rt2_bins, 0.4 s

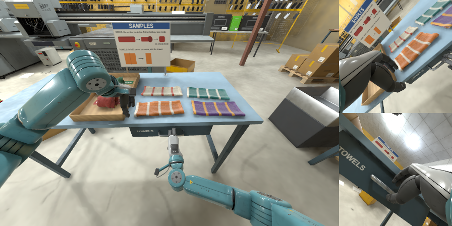R 569 -12 749, 82 1 -57, 57 1 82, 37, tips 15 21 125, 21 73 126, 4 73 126. L 551 162 963, 0 0 -100, -100 -1 0, 46, tips 15 -16 125, 21 -77 125, 4 -77 125. Base. Head 0 42. Camera 198 0 1260, 74 0 -67, 0 -100 0

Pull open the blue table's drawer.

0 139 129 119 128 128 128 155 128 128 128 128 128 128 128 128 128 128 128 128 128 128 128 133 128 128 128 128 128 128 128 128 128 128 128 128 128 128
